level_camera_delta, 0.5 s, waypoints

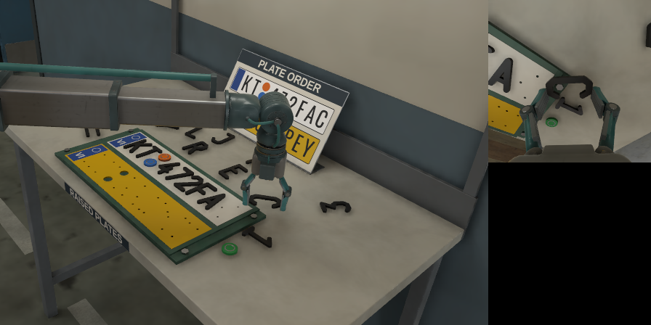R 97 667 949, 0 100 0, 99 0 -16, 73. Camera 710, 4 51 86, 100 -7 0

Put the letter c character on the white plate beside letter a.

R427503507500408500490
